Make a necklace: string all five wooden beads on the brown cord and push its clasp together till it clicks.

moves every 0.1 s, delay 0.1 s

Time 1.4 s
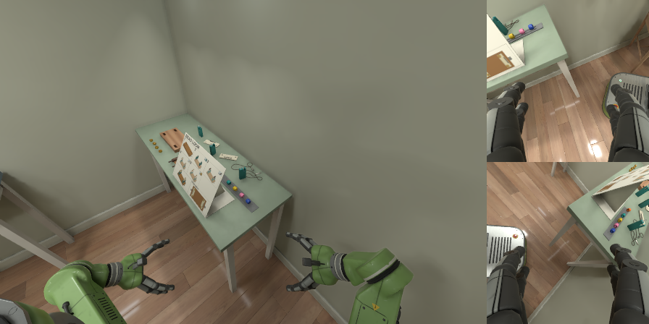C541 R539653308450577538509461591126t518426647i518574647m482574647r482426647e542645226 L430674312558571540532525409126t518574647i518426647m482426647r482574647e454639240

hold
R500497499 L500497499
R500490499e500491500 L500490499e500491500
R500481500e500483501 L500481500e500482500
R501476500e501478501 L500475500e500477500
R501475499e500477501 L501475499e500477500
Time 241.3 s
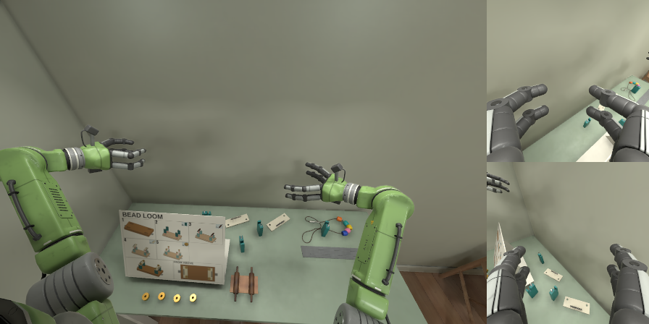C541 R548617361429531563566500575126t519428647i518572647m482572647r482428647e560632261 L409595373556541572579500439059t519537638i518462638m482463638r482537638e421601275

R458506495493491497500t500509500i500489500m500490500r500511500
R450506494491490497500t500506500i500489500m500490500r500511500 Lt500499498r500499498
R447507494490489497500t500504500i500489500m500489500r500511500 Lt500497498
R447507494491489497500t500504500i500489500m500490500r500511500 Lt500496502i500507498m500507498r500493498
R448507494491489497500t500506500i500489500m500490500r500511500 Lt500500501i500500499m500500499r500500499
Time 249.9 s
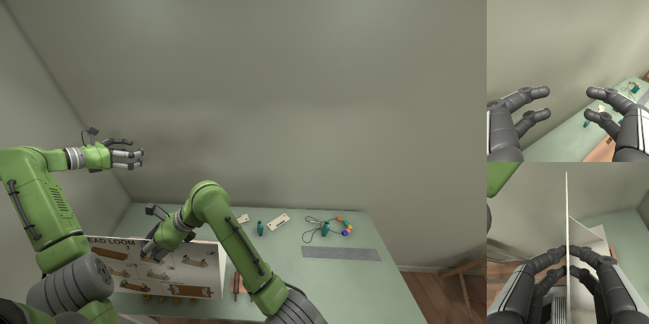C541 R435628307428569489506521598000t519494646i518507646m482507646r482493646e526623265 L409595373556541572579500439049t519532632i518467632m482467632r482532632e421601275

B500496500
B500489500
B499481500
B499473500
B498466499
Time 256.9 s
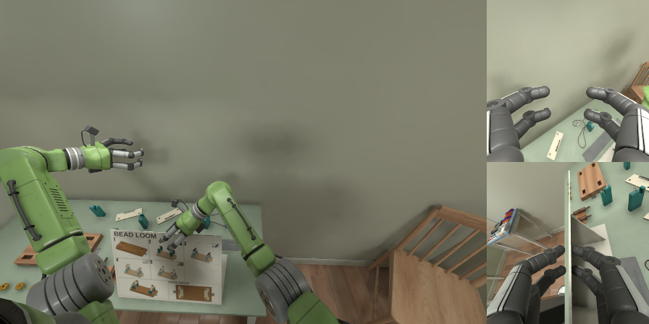C541 R434656325428561467503550587012t519486646i518514647m482514647r482487646e522623281 L409595373556541572579500439049t519532632i518467632m482467632r482532632e421601275

Ri500514500
Ri500505500
Ri500499501
hold
hold
Ri500499500
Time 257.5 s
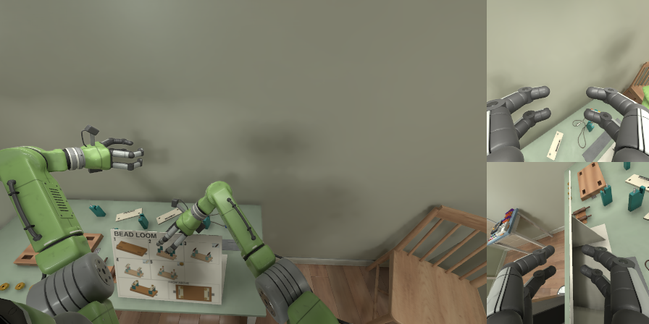C541 R434656325428561467503550587040t519473646i518529647m482528647r482472646e522623281 L409595373556541572579500439049t519532632i518467632m482467632r482532632e421601275

hold
R504496501
R508489504
R513482508t500499500
R516478511
R519476511
R522476510
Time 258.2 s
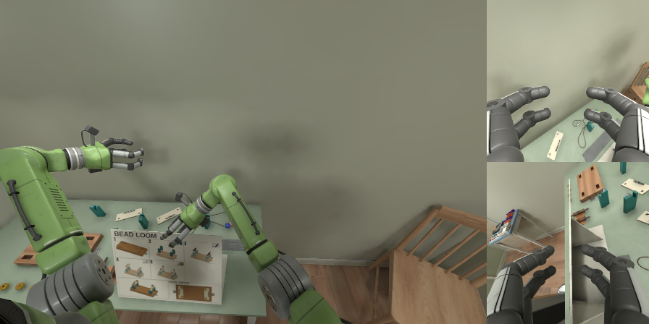C541 R438650328428561467503550587040t519472646i518528647m482528647r482472646e523620283 L409595373556541572579500439049t519532632i518467632m482467632r482532632e421601275

R529477508
R538478507
R545478506500500500500e518496502
R547478506500501501500
R548479508502502501500
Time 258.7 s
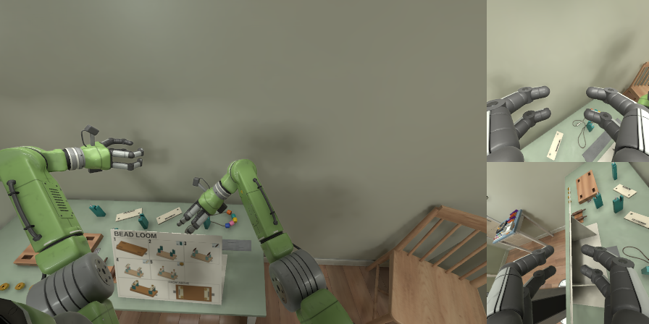C541 R455638333428561468504550587041t519472646i518528647m482528647r482472646e530617284 L409595373556541572579500439049t519532632i518467632m482467632r482532632e421601275

R550483509505504502500
R550487511508507503500
R550490512510510504500
R551491513512511504500
R550492513512512504500
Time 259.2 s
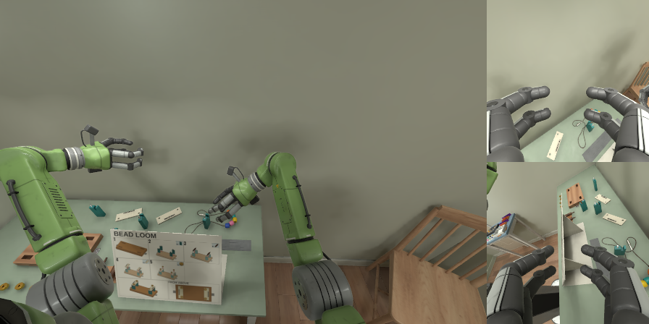C541 R481629340422561483512540591041t519472646i518528647m482528647r482472646e542617279 L409595373556541572579500439049t519532632i518467632m482467632r482532632e421601275

R550492513512512504500
R550492513512512504500
R550492513512511504500
R549492513512511505500
R549492513512512505500
